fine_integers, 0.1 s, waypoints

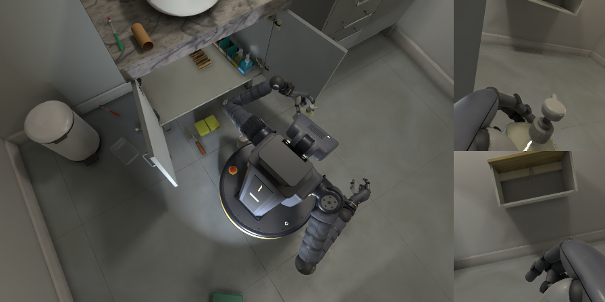R 357 -313 284, 74 49 -45, 67 -57 47, 22, tips 14 22 124, 15 73 125, 6 44 74, -10 40 66, -21 39 59. L 383 130 425, -25 -78 -57, -95 30 0, 58, tips 14 -9 124, 23 -79 125, 5 -85 125, -10 -43 56, -22 -42 51. Base. Camera -373 -35 1621, 24 23 -94, 72 -69 1
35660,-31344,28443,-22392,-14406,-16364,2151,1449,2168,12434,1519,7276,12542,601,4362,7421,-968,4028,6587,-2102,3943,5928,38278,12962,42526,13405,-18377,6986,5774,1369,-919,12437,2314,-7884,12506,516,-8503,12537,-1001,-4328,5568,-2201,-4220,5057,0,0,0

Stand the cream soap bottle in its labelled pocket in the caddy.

35663,-31346,28458,-22402,-14398,-16361,2138,1458,2155,12436,1508,7238,12537,586,4307,7382,-971,4033,6553,-2178,3974,5919,38041,18478,42816,14363,-17826,7483,4307,1628,-2903,12246,2242,-7370,12517,586,-7215,12305,-1013,-4351,5556,-2165,-4221,5048,-2,0,0
